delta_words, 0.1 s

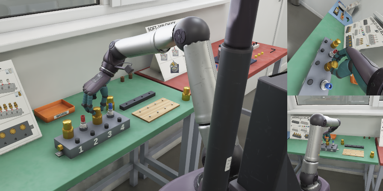R -161 547 978, 0 100 0, -80 0 -60, 22, tips 14 28 124, 24 65 125, 7 65 125, -9 40 61, -20 39 55. Base. Camera 644, 1 44 90, 100 -2 0

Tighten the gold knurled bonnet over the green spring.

R near 1 cw 25 close 15t503512497i499495499m500494498r500500498l500500498 B500500500
